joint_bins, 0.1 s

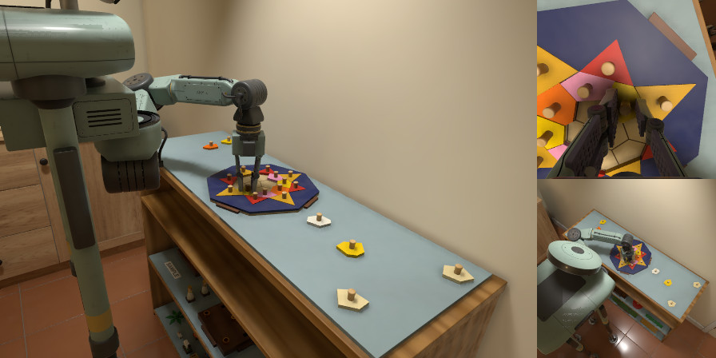R joints -75 102 69 138 -114 -95 51, 524 16 43, 0 0 -100, -89 46 0, 22. Torso joints 599. Base. Camera 71 -745 457, 52 75 -41, 84 -55 5

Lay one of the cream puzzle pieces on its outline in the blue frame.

128 129 124 126 125 126 128 46 128 128 128 128
